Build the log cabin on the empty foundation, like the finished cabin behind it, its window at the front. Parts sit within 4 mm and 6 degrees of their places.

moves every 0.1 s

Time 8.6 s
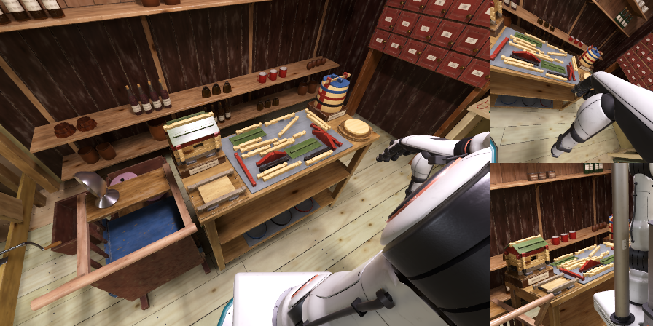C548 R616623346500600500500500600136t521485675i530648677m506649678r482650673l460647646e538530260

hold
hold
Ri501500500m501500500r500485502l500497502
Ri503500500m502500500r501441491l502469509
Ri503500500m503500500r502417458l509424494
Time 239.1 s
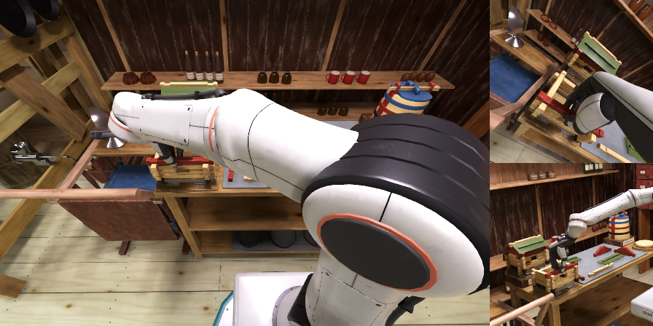C548 R443622366500600500499500600013t522549676i534583678m509583678r485561579l469560572e526531270

hold
hold
Rt502514496i499493498m499493497
Rt501505499i499498499m500497499
Rt500499500i500501500m500501500
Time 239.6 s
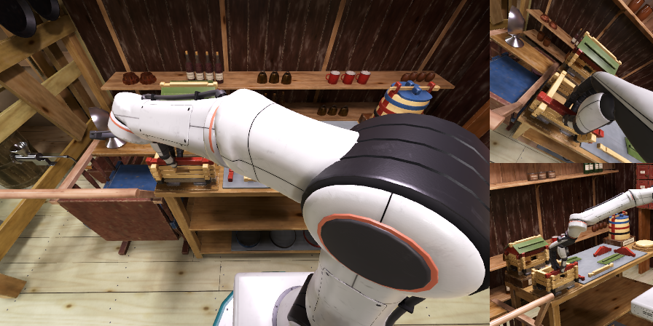C548 R443622366500600500499500600015t522548677i534584678m509584678r485561579l469560572e526531270

Rt500499500i500501500
Rt500498500i500502500m500502500
Rt500498500i500502500m500502500
Rt500495500i500506500m500507500r500499502l500499502
Ri500505500m500505500r500500505l500500504
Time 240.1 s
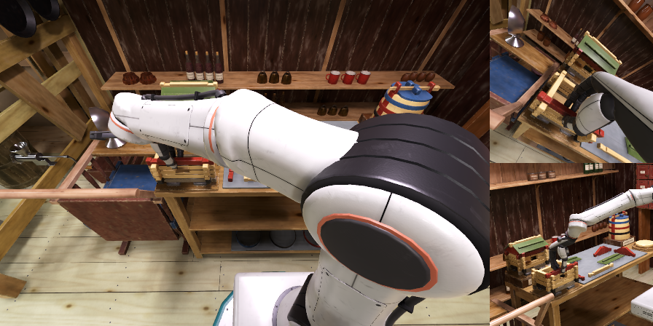C548 R443623366501600500499500600024t522544677i534589678m509589678r485560581l468559574e526531270

Ri500503500r500499506l500498505
R501497500t499500500i500499500m500499500r501495506l502497508
R502488500t500501500i500499500r501496506
R505479501500499501500r500499506l501498504
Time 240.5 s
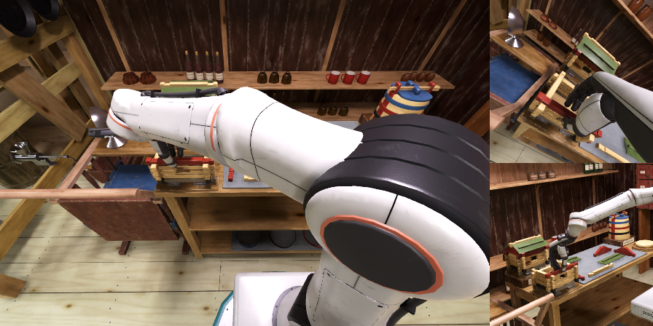C548 R443619366500600500499500600025t521543677i534590678m509590678r486556589l470556582e527531270

R517476505500496501500r500501505l500500503
R529480510500492500500r500500503
R532486512500487500500r500500502
R530491512500483500500l501500501
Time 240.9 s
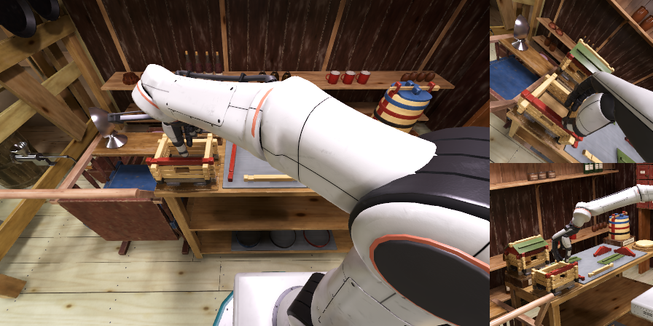C548 R454612370500600500483500599025t521543677i534590678m509590678r486557593l469556584e534530265

R525494510500482500500
R522495509500482500500
R520495510500482500500
R520495511500482501500
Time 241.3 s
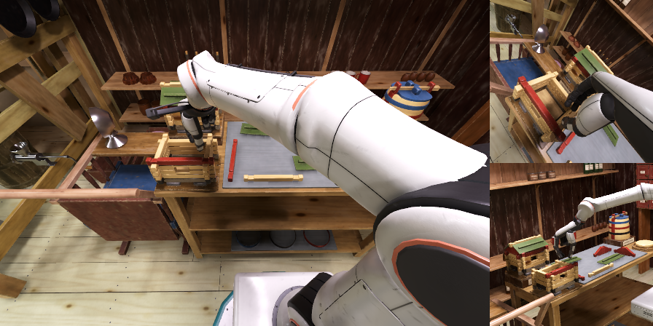C548 R463610374500600499457501590025t521543677i534590678m509590678r486557594l470556585e537530261

R519495511500483501500
R519495512500483500500
R518495513500482500500
R518496513500481500500
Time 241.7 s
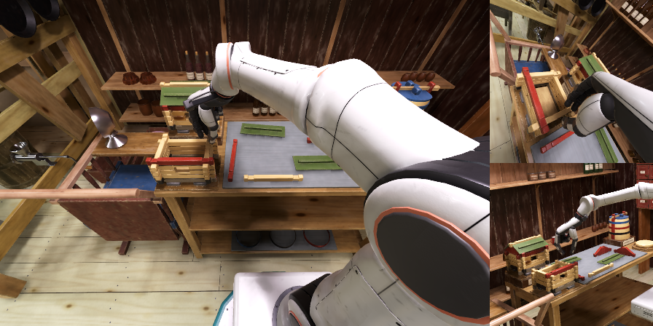C548 R471608380500600499434500575025t521543677i534590678m509590678r486557594l470556585e537530264

R517497513500482500500
R516497514500482500500
R515499515500482500500
R515500516500482500500
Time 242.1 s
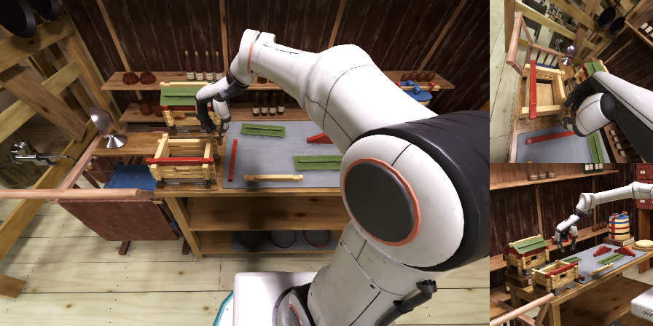C548 R477608386500600499416500554025t521543677i534590678m509589678r486557594l470556585e535531273

R514502516500482501500
R514503517500482501500
R513506517500483500500
R512509517499482500500
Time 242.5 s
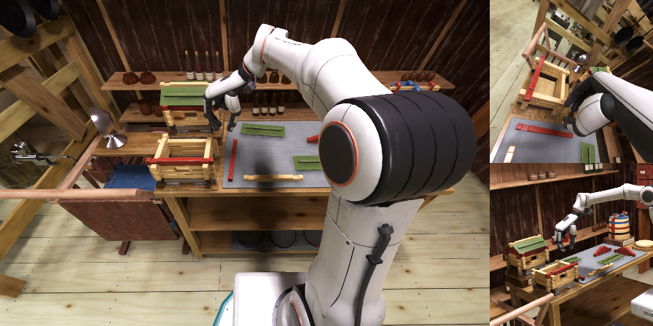C548 R483609394499600499404499529025t521543677i534590678m509589678r486557594l470556585e534534286

R512515518499482499500
R513522520500483499500
R512533520500488500500
R512543518500493500500
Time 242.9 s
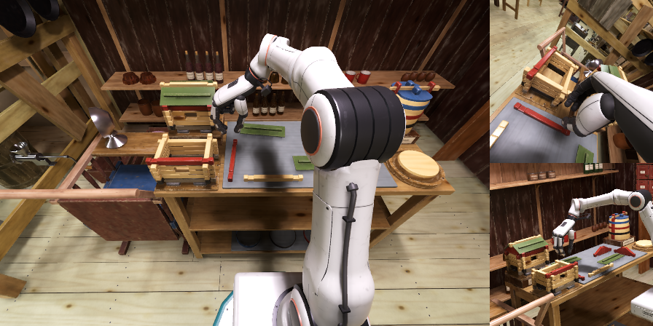C548 R487619401500600499400500509025t521543677i534590678m509589678r486557594l470556585e533541303

R508545512500497500500
R505542506
R503531502
R502522500
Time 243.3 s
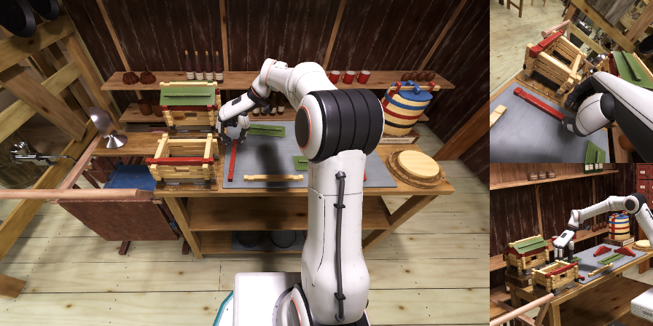C548 R490638405500600498400500506025t521543677i534590678m509589678r486557594l470556585e533546310

R500510499
R500503499
hold
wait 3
R501498499
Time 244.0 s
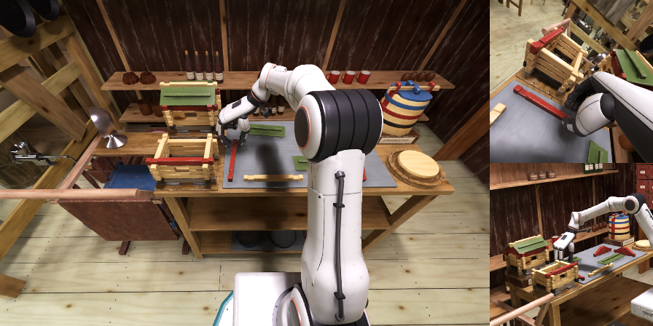C548 R489640405500600499400500506025t521543677i534590678m509589678r486557594l470556585e533546311

hold
hold
R500499499
hold
R500500499
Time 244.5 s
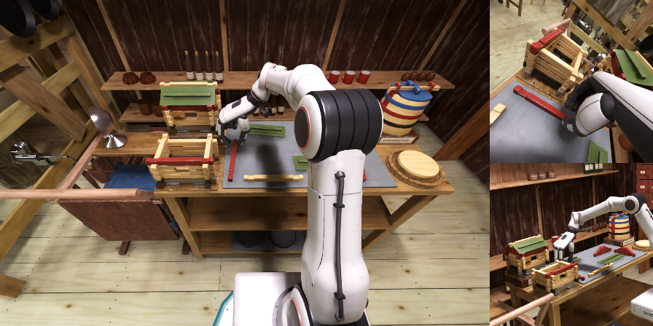C548 R489640405500600499400500507025t521543677i534590678m509589678r486557594l470556585e533546311

R500506498
R500512498501500499500
R500515498
R500514499
